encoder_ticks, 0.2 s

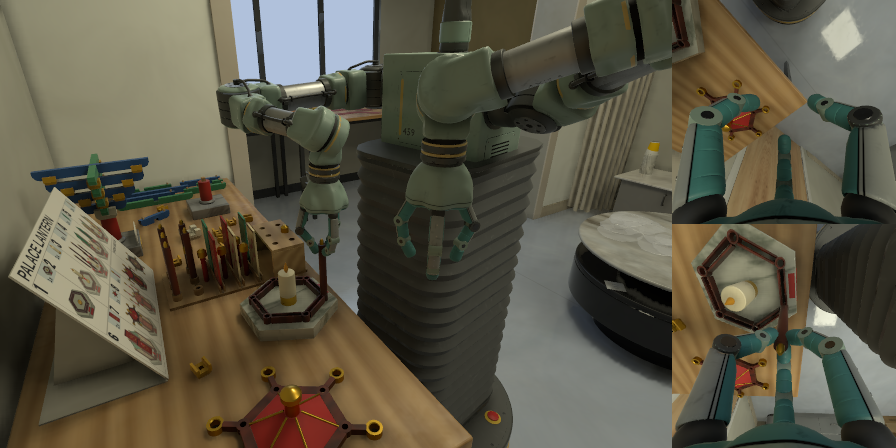R joints 88 16 -96 117 -130 105 109, 381 -15 158, 2 -3 -100, -76 65 -4, 8, tips 0 -16 146, 9 5 145, -8 5 145. L joints 126 50 -129 132 -102 81 -154, 366 244 241, 0 0 -100, -92 39 0, 62, tips 0 39 147, 33 -20 147, -34 -19 147. Torso joints 376. Base. Camera 799 552 532, -57 -71 -41, -78 63 -2
3044,2226,955,3379,573,3247,3292,8,0,-16,146,9,5,145,-8,5,145,3485,2619,584,3549,888,2970,295,62,0,39,147,33,-20,147,-34,-19,147,376,0,0,2048

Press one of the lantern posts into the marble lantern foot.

3050,2227,960,3380,583,3251,3288,30,0,14,126,-24,-14,114,25,-14,114,3485,2618,584,3547,890,2971,293,62,0,39,147,33,-20,147,-35,-19,147,375,0,0,2048
